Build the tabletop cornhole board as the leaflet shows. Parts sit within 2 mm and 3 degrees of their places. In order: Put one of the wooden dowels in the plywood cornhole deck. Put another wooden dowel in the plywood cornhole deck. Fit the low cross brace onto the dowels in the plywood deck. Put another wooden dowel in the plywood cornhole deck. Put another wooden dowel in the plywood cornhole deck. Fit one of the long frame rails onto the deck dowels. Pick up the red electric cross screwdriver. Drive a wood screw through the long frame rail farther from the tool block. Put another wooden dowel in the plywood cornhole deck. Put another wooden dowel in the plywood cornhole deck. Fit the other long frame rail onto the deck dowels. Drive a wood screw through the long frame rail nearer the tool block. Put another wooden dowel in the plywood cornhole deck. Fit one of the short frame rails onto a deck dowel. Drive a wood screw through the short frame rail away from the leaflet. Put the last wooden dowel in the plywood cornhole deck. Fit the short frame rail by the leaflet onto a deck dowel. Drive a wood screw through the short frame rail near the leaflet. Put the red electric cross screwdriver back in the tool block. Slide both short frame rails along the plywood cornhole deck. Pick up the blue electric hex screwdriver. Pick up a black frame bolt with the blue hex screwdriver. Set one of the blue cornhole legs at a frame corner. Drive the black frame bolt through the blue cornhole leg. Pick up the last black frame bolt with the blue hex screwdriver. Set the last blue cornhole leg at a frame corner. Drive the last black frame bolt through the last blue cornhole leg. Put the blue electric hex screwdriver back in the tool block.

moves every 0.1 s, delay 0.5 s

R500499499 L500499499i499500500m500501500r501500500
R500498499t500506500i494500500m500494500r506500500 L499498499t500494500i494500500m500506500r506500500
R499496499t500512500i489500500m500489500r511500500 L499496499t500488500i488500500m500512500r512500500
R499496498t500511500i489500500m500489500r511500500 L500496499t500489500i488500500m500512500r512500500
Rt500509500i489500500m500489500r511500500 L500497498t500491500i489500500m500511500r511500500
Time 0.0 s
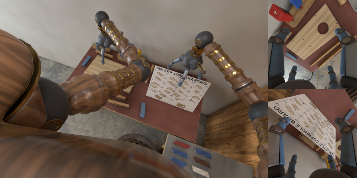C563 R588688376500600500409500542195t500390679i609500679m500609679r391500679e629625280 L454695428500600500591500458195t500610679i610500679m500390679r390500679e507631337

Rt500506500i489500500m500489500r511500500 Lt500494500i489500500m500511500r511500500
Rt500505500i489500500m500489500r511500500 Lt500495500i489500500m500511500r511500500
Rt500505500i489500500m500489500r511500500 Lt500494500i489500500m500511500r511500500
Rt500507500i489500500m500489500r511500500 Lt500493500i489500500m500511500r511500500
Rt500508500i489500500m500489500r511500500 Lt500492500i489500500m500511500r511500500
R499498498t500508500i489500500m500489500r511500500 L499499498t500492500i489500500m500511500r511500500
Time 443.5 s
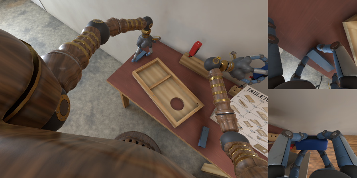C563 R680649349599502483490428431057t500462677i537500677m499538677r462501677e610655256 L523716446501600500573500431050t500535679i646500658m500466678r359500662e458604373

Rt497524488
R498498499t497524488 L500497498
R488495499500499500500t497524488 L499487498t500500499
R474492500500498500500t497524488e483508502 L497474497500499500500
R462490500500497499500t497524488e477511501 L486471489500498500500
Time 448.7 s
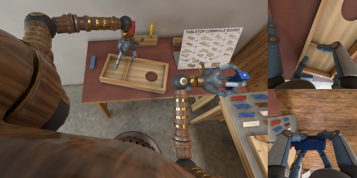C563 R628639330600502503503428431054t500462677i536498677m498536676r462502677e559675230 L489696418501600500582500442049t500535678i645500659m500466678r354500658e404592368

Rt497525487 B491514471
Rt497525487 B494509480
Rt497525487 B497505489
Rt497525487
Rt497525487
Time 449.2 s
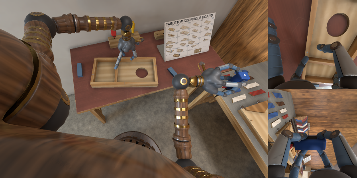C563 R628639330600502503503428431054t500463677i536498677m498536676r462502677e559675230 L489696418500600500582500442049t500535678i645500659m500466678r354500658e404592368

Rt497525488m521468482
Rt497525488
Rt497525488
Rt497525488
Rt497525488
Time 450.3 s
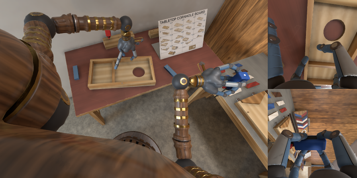C563 R628639330600502503503428431054t500463677i536498677m498536676r462502677e559675230 L489696418501600500582500442049t500535678i645500659m500466678r354500658e403592368

Rt497525488 L475500490500516500500
Rt497525488 L473500489500518500500e479493490
Rt497525487 L472500489500518500500e480492490
Rt497525487 L472500489500518500500e480492489
Rt497525487 L472500489500518500500
Rt497525487 L472500489500518501500
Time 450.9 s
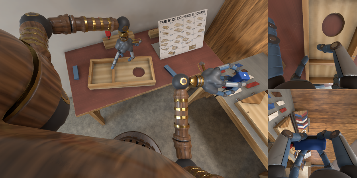C563 R628639330600502503503428431054t500463677i536498677m498536676r462502677e559675230 L483696416500600500573500432049t500535678i645500659m500466678r354500658e396590364

Rt497525487 L472500489500517501500
Rt497525487 L472500489500517500500
Rt497525487 L472500489500518500500e483491488
Rt497525487 L472500489499518500500e485490489
Rt497525487 L472500489499518500500e485491488
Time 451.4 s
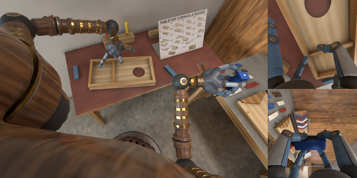C563 R628639330600502503503428431054t500463677i536498677m498536676r462502677e559675230 L467697410501600500544500410049t500535678i645500659m500466678r354500658e384586357

Rt497525487 L472500489500518501500
Rt497525487 L472500489500517500500
Rt497525487 L472500489500517500500
Rt497525487 L472500489500518500500
Rt497525487 L472500489500518501500e488489488
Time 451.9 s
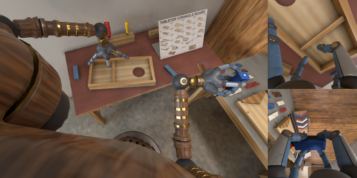C563 R628639330600502503503428431054t500463677i536498677m498536676r462502677e559675230 L451697405501600500510500401049t500535678i645500659m500466678r354500658e373580349

Rt497525487 L472500489500518501500e489487489
Rt497525487 L473500489500517500500
Rt497525487 L472500489500517500500
Rt497525487 L471500489500518500500
Rt497525487 L471500489500518500500
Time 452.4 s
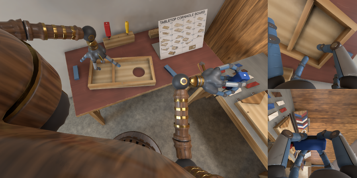C563 R628639330600502503503428431054t500463677i536498677m498536676r462502677e560675230 L435698400501600500475500403049t500535678i645500659m500466678r354500658e364575341

Rt497525487 L472500489500518501500
Rt497525487 L473499489500518501500e492490488
Rt497525487 L473499489500517500500e491489486
Rt497525488 L472500488500517500500e493491488
Rt497525488 L471500489500518500500
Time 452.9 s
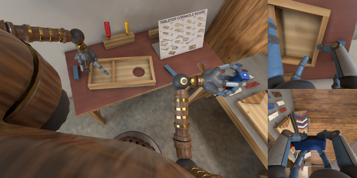C563 R628639330600502503503428431054t500463677i536498677m498536676r462502677e560675230 L419698394501600500443501418049t500535678i645500659m500466678r354500658e357570331

Rt497525487 L472500489500518500500
Rt497525487 L473501489500518501500
Rt497525487 L476500491500517501500
Rt497525488 L481503492500514500500
Rt497525488 L487509494500508500500
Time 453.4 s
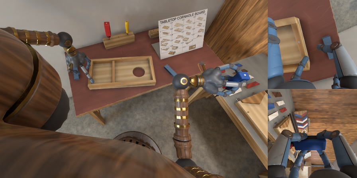C563 R628639330600502503503428431054t500463677i536498677m498536676r462502677e560675230 L403699389500600500418500443049t500535678i645500659m500466678r354500658e351564323

Rt497525488 L492511496
Rt497525487
Rt497525487
Rt497525488m521469483
Rt497525488 L501499498
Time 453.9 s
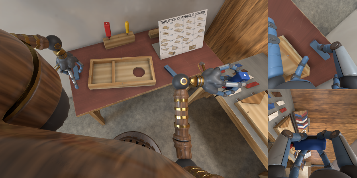C563 R629639330600502503503428431054t500463677i536498677m498536676r462502677e560675230 L390701385500600500405500470049t500535678i645500659m500466678r354500658e348564317

Rt497525487
Rt497525487
Rt497525487
Rt497525487
Rt497525487
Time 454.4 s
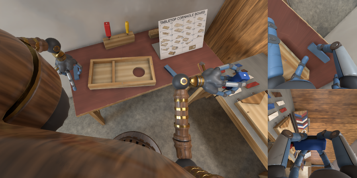C563 R629639330600502503503428431054t500463677i536498677m498536676r462502677e560675230 L388704384500600500404500471049t500535678i645500659m500466678r354500658e348565316

Rt497525487
Rt497525487 L501499499
Rt497525487
Rt497525487 L501499499
Rt497525487
Rt497525487
Rt497525487 L501499499500501500500
Rt497525487 L501507499
Rt497525487 L500517499e503512506
Rt497525487 L500520498501500500500
Rt497525487 L500517499
Rt497525487 L501513499
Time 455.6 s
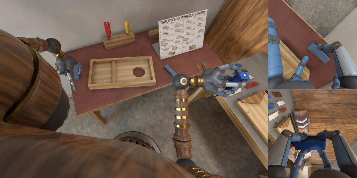C563 R629639330600502503503428431054t500463677i536498677m498536676r462502677e560675230 L389704384500600500404500471049t500535678i645500659m500466678r354500658e348565317

Rt497525487 L501511498
Rt497525487 L500507498
Rt497525487
Rt497525487
Rt497525487
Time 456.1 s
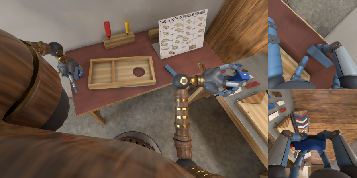C563 R629639330600502503503428431054t500463677i536498677m498536676r462502677e560675230 L389712384500600500404500472049t500535678i645500659m500466678r354500658e350571318

Rt497525487 Lt500499500m500501500
Rt497525488 Lt500496500m500504500
Rt497525488
Rt497525487 Lt500496500m500504500
Rt497525487 Lt500496500m500504500
Rt497525487 Lt500496500m500504500
Rt497525488 Lt500496500m500504500
